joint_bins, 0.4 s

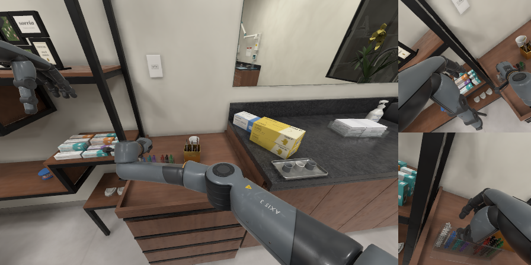R joints 82 -5 -78 49 24 -70 105, 692 216 915, 34 15 -93, 92 -28 29, 9, tips 17 28 123, 25 65 125, 6 44 74, -13 40 67. L joints 71 92 -24 109 93 -97 38, 519 331 1251, 0 0 -100, -100 0 0, 96, tips 17 13 122, 29 -106 123, 6 -107 125, -18 -107 121. Torso joints 583. Camera 139 -10 1360, 85 -10 -53, -11 -99 0

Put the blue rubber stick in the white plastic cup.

133 128 97 125 143 139 148 26 128 128 128 128 128 128 128 128 128 128 128 128 128 128 128 128 128 128 128 255 128 128 128 128 128 128 128 128 128 128 128 128 128
